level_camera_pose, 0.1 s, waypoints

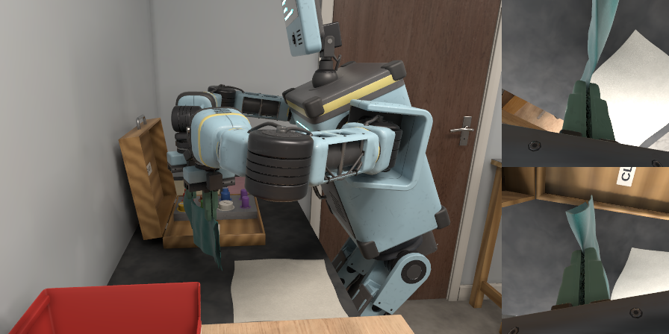R -165 348 925, 0 100 -1, 90 0 44, 2. L -95 349 786, 1 100 0, 90 0 44, 2. Base. Camera 1332, 0 28 96, 100 0 0
R459587481500600499590500544002 L476587447501600500590500544002 B500500500

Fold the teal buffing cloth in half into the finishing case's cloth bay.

R458587484500600500585500553002 L480587452500600500585499553002
